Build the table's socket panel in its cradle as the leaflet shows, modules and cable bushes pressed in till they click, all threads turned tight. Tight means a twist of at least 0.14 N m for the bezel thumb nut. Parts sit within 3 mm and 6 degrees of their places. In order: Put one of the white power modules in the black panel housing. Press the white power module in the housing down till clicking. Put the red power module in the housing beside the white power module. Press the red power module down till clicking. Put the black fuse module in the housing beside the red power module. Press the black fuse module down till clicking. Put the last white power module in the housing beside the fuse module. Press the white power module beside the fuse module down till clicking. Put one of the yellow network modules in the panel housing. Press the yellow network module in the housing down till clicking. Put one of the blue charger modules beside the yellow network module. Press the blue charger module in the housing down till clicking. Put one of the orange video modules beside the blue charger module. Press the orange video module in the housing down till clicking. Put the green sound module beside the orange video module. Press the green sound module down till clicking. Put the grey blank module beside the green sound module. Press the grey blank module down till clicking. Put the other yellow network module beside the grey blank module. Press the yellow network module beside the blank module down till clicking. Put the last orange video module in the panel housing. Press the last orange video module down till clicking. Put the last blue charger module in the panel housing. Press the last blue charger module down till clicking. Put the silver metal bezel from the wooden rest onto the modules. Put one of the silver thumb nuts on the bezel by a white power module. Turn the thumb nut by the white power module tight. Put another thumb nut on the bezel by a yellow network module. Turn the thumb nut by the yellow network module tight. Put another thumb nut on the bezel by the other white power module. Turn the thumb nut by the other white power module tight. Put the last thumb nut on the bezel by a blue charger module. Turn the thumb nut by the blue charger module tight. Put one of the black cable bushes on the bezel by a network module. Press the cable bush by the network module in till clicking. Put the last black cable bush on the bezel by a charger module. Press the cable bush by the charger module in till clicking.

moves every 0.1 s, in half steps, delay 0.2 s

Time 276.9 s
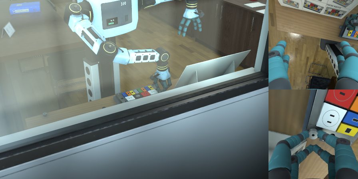C531 R535724638507600505442500582013t518485630i519515631m481505630r481495630e460654610 L576655683500600500419500442112t519566631i519434631m481434631r481566631e568618757

hold
R498500499500510500500
hold
R497498500
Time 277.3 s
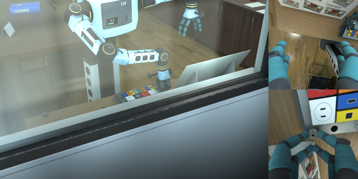C531 R536724637508600502471500596013t518485630i519515631m481505630r481495630e460655610 L576655683500600500419500442112t519566631i519434631m481434631r481566631e568618757

R497498500500508500500
R498498496500542500500
R497498490498574499500
R499498492498566499500
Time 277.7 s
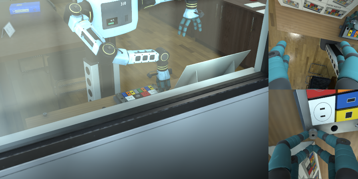C531 R536724636508600502479500598013t518485630i519515631m481505630r481495630e460655611 L576655683500600500419500442112t519566631i519434631m481434631r481566631e568618757

R498500496498538499500
hold
hold
R497498500
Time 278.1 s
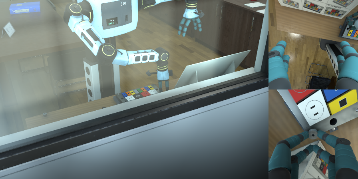C531 R536724635509600499508500600013t517485630i519515631m481505630r481495630e459657611 L576655683500600500419500442112t519566631i519434631m481434631r481566631e568618757

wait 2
R497498498500518500500
R498500496500530500500
R497500498500528500500
hold
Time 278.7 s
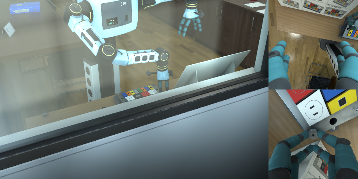C531 R536724635508600499512500599013t517485630i519515631m481505630r481495630e459657612 L576655683500600500419500442112t519566631i519434631m481434631r481566631e568618757

hold
R497498500500504500500
hold
Rt501520490i500467480m500472480r500528480
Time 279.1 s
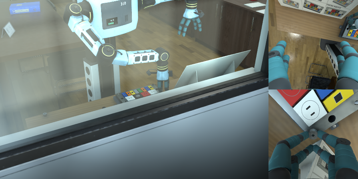C531 R536724634508600498521500598013t517485630i519515631m481505630r481495630e459657612 L576655683500600500419500442112t519566631i519434631m481434631r481566631e568618757

Rt500507498i500488496m500490495r500510495
Rt500499500i500501500m500501500r500499500
Rt500497500i500503500m500503500r500497500
Rt501496500i500505500m500505500r500495500
Rt501491500i500509499m500514500r500486500
Rt502491501i500508500m500514501r500486501
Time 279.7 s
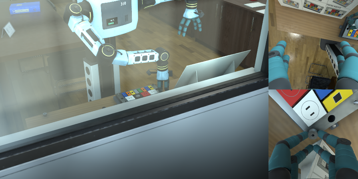C531 R536724634508600498522500598019t517482630i519517631m481508630r481492630e459657612 L576655683500600500419500442112t519566631i519434631m481434631r481566631e568618757

Rt501497500i500503500
R497496500t501502500m500506500r500494500
R494474498m500503500r500497500
R482452491500494500500
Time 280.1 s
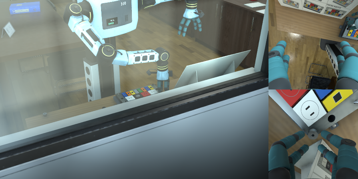C531 R536724635508600498522500598032t518475631i519524631m481521631r481479631e459657612 L576655683500600500419500442112t519566631i519434631m481434631r481566631e568618757

R444448475500474500500
R401460455503452502500
R368478439504436505500
R353490433504428505500
